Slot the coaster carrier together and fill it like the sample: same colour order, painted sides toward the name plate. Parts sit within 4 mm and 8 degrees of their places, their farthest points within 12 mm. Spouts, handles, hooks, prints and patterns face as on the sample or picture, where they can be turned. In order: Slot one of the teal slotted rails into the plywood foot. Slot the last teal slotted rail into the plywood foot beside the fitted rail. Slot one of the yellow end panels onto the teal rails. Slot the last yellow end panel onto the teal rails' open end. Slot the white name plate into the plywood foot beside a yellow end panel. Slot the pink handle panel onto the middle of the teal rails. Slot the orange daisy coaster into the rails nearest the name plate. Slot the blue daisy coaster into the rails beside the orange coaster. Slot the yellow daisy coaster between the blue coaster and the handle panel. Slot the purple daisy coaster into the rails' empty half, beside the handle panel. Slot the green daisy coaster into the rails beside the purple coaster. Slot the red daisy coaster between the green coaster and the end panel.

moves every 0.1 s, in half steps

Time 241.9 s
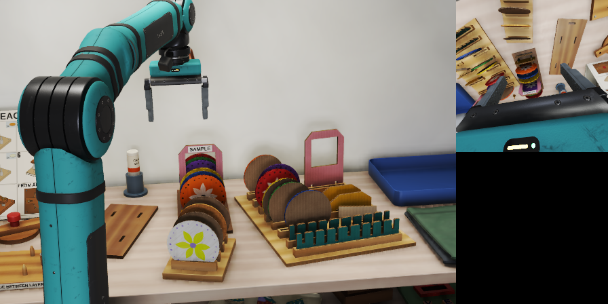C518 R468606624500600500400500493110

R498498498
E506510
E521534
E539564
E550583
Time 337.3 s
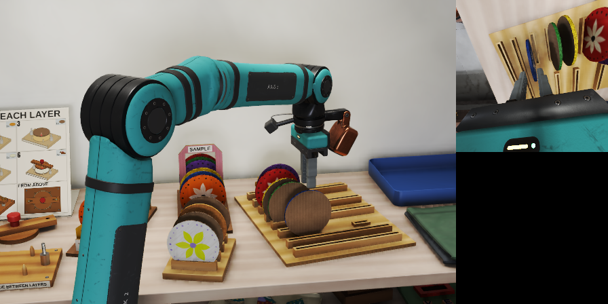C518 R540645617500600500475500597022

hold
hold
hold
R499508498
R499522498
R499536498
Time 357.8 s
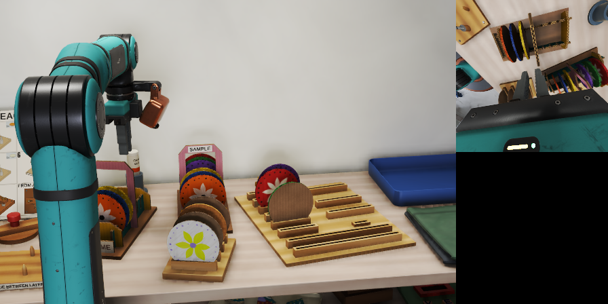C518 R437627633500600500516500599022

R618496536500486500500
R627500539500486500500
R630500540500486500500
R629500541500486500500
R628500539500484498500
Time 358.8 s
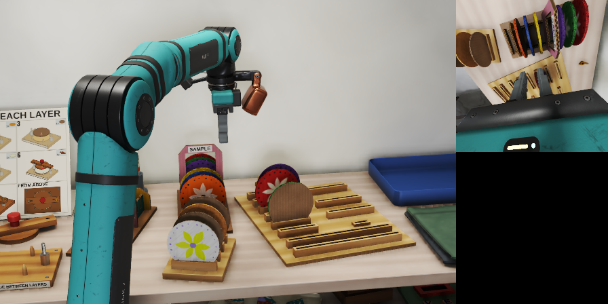C518 R495628652500600500493500600022

R620528537502486500500
R617542536500486500500
R613552536500488498500
R611556534500488498500
R606556534500488498500
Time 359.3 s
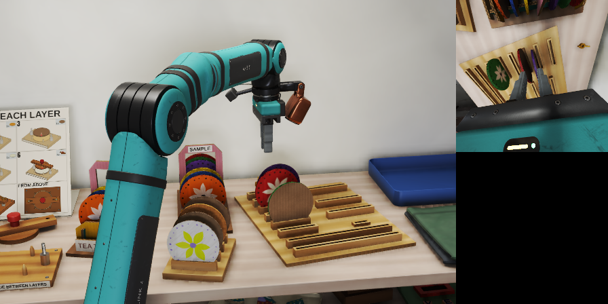C518 R521639660500600500483500598022

R589546525500490500500
R563532520500492498500
R533514509
hold
hold
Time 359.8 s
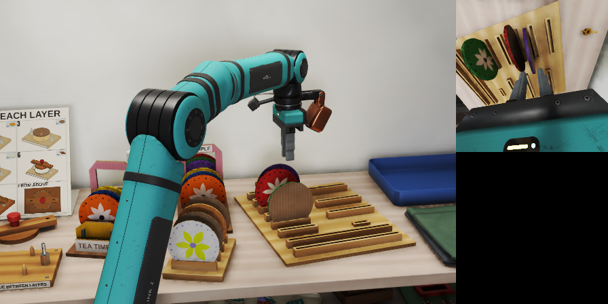C518 R533644664500600500478500598022

R498498498
hold
hold
hold
R497496497
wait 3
R498508500
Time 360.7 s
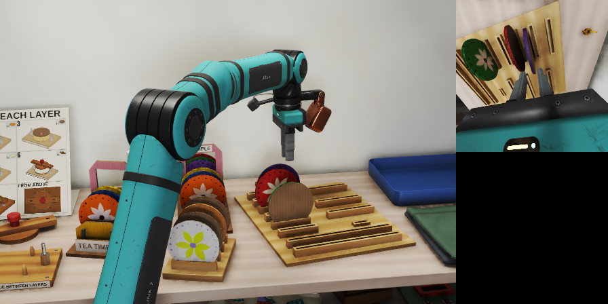C518 R532645664500600500478501598022

R496520499
R496536499
R498542498502500500500
R498536498
R498522498
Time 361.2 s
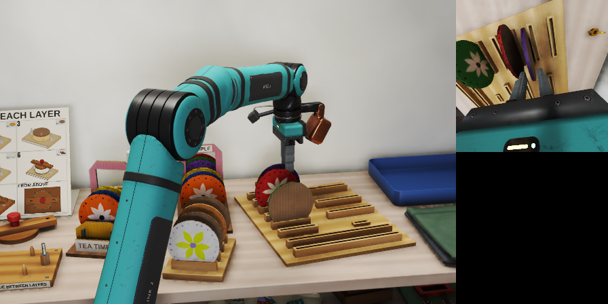C518 R532653664500600500478500598022

R498508498
hold
hold
R498496498500500500478
hold
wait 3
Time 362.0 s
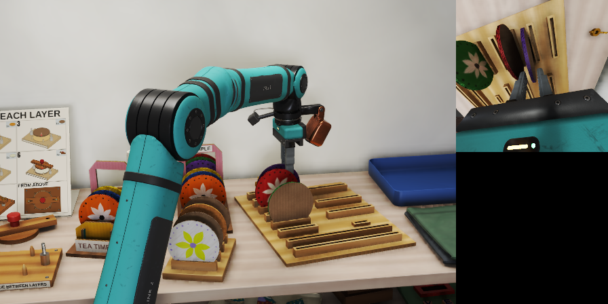C518 R532654664500600500478500598017

hold
hold
hold
R498494500
R498478500
R498458498
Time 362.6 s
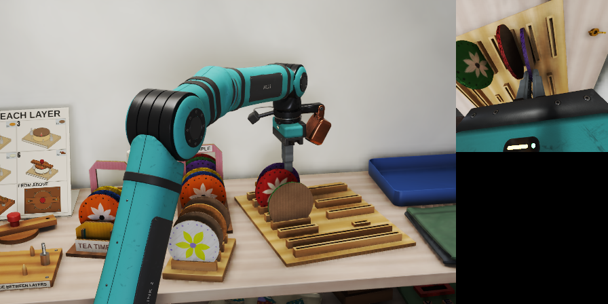C518 R532652664500600500478500598005

R497434497
R493416496500502500500
R482404496
R473396494500504500500
R465388493500504500500
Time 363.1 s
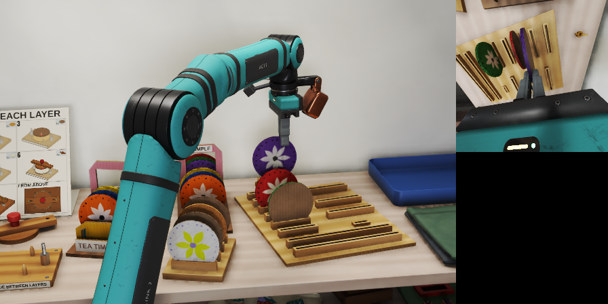C518 R529633663500600500480500598005

R461380490500504500500
R459376490500504500500
R455376489500504500500
R447390488500506500500
R433410486500508502500
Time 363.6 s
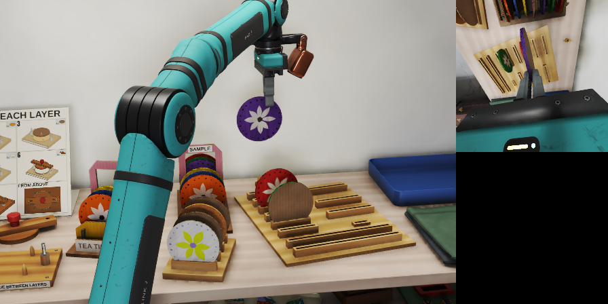C518 R519607661500600500484500599005

R412442481500510502500
R392470477500512500500
R376490475500514500500
R372498473500514500500
R372502474500514500500
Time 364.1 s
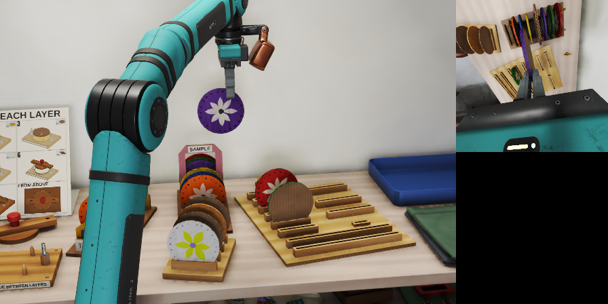C518 R494602657500600500494500600005

R372502473500514500500
R371502473500516502500
R371500472500516502500
R372500474500514502500
R371502473500514500500
